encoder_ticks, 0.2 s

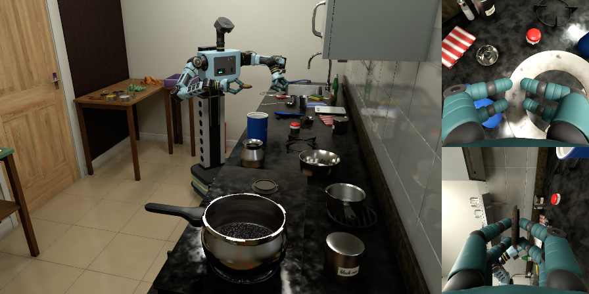R joints 18 44 -10 108 -82 32 -44, 589 -176 283, 70 71 0, 1 -1 -100, 6, tips 18 -11 130, 19 12 129, -19 11 129, -19 -11 130. L joints 84 36 -77 94 57 -81 148, 619 143 213, 56 1 -83, 1 -100 0, 9, tips 18 14 106, 19 -11 105, -19 -18 108, -19 19 109. Torso joints 715. Base. Camera 2299 -1370 735, -79 48 -38, 52 85 -1
2251,2547,1929,3282,1117,2415,1548,6,18,-11,130,19,12,129,-19,11,129,-19,-11,130,3008,2458,1170,3119,2699,1124,3729,9,18,14,106,19,-11,105,-19,-18,108,-19,19,109,715,0,0,2048

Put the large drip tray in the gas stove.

2252,2543,1933,3273,1125,2420,1538,0,18,8,121,19,-18,110,-19,-23,105,-19,22,108,3008,2450,1169,3110,2698,1125,3729,9,19,14,106,19,-11,105,-19,-12,104,-19,12,104,715,1,-2,2049
